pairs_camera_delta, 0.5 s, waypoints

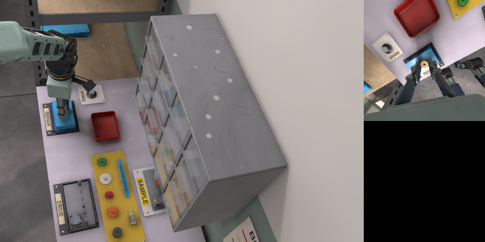R -363 -35 1152, -22 53 82, 0 84 -55, 23. Base. Camera 1059, 22 -53 -81

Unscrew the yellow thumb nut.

position x=+0 y=+1 z=+1 rotation rx=+10.7 ry=-25.9 rz=-40.4 grip=+10 | base forward=+0 left=+0 turn_left=+0.0
